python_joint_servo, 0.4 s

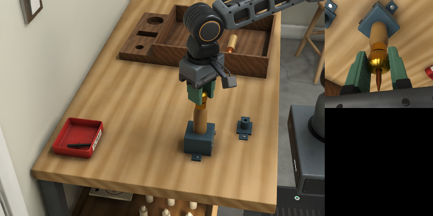R joints -25 10 93 0 76 66, 448 181 169, 0 0 -100, 66 75 0, 29. Torso joints 356. Base. Camera 417 1068 835, 11 -77 -62, -99 -12 -2
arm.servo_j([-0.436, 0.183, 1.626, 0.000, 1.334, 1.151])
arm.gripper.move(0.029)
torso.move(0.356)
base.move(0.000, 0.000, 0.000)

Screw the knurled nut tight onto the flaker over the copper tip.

arm.servo_j([-0.439, 0.187, 1.624, -0.003, 1.341, 2.038])
arm.gripper.move(0.000)
